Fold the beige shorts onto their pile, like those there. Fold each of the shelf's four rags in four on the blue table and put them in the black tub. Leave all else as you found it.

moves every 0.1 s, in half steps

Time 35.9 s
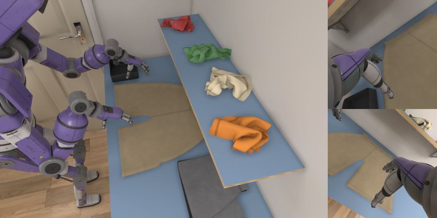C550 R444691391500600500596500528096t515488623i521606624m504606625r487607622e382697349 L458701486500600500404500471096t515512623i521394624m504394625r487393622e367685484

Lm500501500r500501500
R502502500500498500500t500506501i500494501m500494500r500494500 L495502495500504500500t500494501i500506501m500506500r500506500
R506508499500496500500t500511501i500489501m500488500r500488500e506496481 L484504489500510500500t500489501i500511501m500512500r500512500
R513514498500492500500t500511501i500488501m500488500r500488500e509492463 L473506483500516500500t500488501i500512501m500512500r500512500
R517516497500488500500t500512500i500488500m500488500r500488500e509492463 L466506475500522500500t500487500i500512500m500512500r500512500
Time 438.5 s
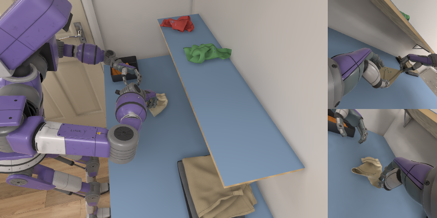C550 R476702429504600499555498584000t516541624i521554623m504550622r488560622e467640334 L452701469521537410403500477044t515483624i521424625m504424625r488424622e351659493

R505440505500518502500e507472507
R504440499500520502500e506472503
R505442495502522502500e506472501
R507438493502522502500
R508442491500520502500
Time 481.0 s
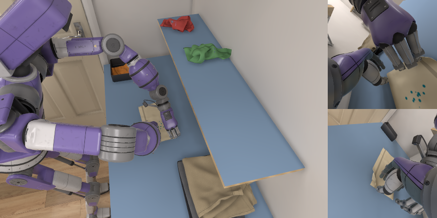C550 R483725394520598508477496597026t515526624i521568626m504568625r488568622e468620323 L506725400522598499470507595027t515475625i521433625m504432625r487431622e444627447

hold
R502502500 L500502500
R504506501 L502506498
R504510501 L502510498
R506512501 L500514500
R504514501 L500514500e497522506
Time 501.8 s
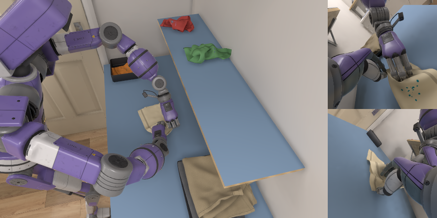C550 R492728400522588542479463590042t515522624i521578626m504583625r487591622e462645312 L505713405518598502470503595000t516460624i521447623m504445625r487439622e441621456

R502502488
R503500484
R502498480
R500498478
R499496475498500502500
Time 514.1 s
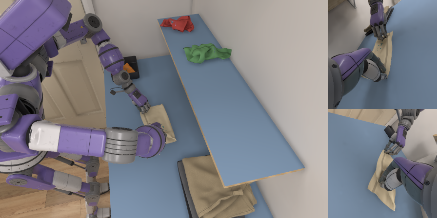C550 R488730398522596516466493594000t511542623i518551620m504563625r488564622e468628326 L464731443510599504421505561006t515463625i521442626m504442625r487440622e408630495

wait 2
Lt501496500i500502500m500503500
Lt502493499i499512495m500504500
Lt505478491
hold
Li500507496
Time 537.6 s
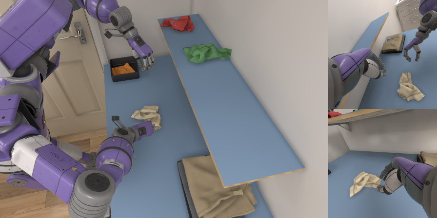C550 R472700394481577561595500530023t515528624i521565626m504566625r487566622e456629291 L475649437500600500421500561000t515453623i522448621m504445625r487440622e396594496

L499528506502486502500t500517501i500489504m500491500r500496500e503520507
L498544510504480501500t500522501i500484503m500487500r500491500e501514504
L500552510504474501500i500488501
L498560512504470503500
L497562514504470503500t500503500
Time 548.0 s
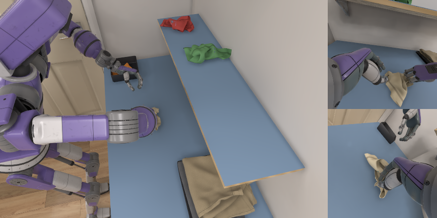C550 R478724416520598509479495598000t516541624i522554622m504558626r487571622e469624339 L459698457531574441411500454021t515471625i521435625m504435626r487434622e365627505

R500478498
R500482500
R500486500
hold
R500498500
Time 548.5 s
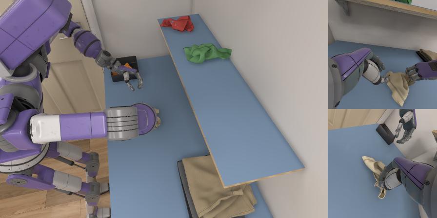C550 R478721415519598509479496598000t516541624i522554622m504558626r487571622e469620339 L459698457531574441411500454021t515471625i521435625m504435626r487434622e365627505

hold
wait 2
R500490502500500502500
R501480504500502502500
R503468507497504504500
R500462508497504506500
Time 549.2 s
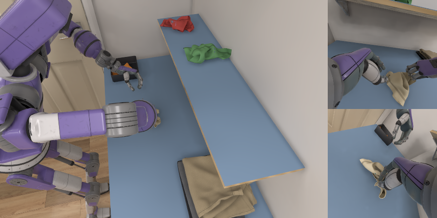C550 R478717416518598508480496598000t516541624i522554622m504558626r487571622e469615340 L459698456531574441411500454021t515471625i521435625m504435626r487434622e365627505

R502454511499504506500
R502450511499504506500
R502450509497504506500
R502450509497504506500
R504448509499504506500
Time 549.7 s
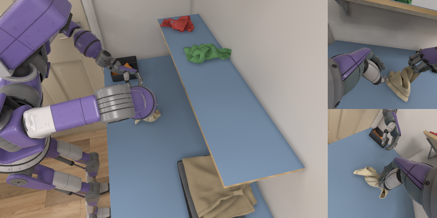C550 R478703419513599505484497599000t516541624i522554622m504558626r487571622e467603343 L459698457531574441411500454021t515471625i521435625m504435626r487434622e365627505

R503448507499504506500e490462500
R503448507497506506500e488458500
R503450507497506506500e487462504
R503452507499504504500e487464506
R503456505499504504500e487468502
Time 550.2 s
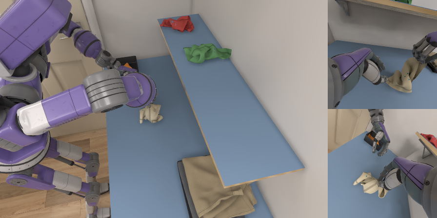C550 R479690420508600503489498599000t516541624i522554622m504558626r487571622e463592344 L459698457531574441411500454021t515471625i521435625m504435626r487434622e365627505

R504464503e489474504
R502476502500502502500e492482500
R502486500500502502500
hold
hold
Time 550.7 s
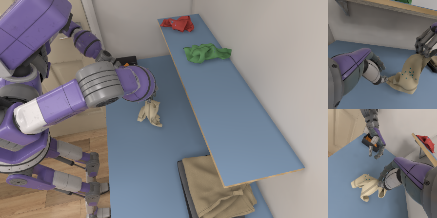C550 R480684421507600502491498600000t516541624i522554622m504558626r487571622e461588344 L459698457531574441411500454021t515471625i521435625m504435626r487434622e365627505

R500502500
hold
hold
hold
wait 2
R500490500500502500500
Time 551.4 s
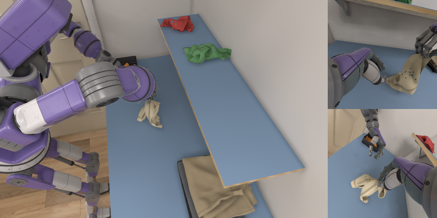C550 R480684421507600502491498600000t516541624i522554622m504558626r487571622e461588344 L459698457531574441411500454021t515471625i521435625m504435626r487434622e365627505

R500480500500504502500
R502470500497506504500
R502462502497510504500
R502456502499510504500
R500452500499510504500e481466492
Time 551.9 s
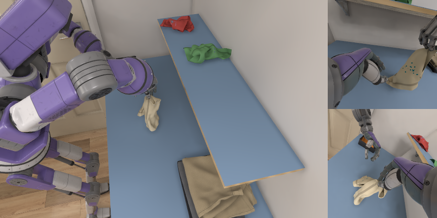C550 R480675421504600501498499600000t516541624i522554622m504558626r487571622e458581344 L459698457531574441411500454021t515471625i521435625m504435626r487434622e365627505

R502450500499512504500e483470491
R502450500499512504500e483472491
R502450500497510504500e481472490
R502452500500510502500e481474490
R502450500500512500500e480472488
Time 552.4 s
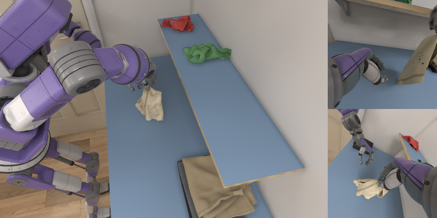C550 R480662421501600500508500600000t516541624i522554622m504558626r487571622e453573342 L459698457531574441411500454021t515471625i521435625m504435626r487434622e365627505

R500452498500510502500e482476488
R502454498500510502500e484480487
R502458498500510502500e486482487
R500468498500508500500e488486490
R502476498e491490492
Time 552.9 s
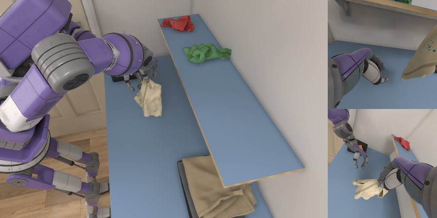C550 R480650421500600500518500598000t516541624i522554622m504558626r487571622e448567338 L459698457531574441411500454021t515471625i521435625m504435626r487434622e365627505

R500488498500502502500
hold
hold
hold
hold
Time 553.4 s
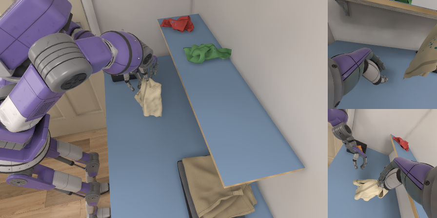C550 R480648420499600500519500598000t516541624i522554622m504558626r487571622e448567338 L459698457531574441411500454021t515471625i521435625m504435626r487434622e365627505

hold
hold
hold
hold
hold
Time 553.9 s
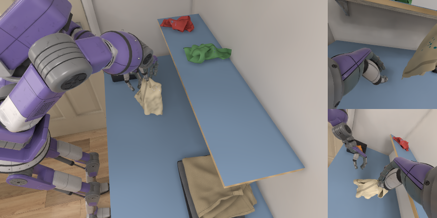C550 R480648420500600500519500598000t516541624i522554622m504558626r487571622e448567338 L459698457531574441411500454021t515471625i521435625m504435626r487434622e365627505

hold
hold
hold
hold
hold
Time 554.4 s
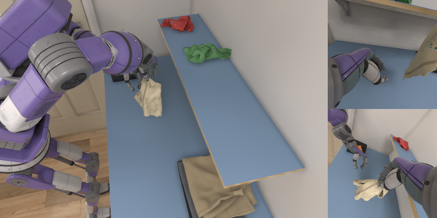C550 R480648420500600500518500598000t516541624i522554622m504558626r487571622e448567338 L459698457531574441411500454021t515471625i521435625m504435626r487434622e365627505

hold
hold
hold
hold
hold
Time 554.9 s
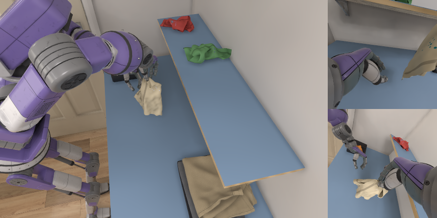C550 R480648420500600500518500598000t516541624i522554622m504558626r487571622e448567338 L459698457531574441411500454021t515471625i521435625m504435626r487434622e365627505

hold
hold
hold
hold
hold
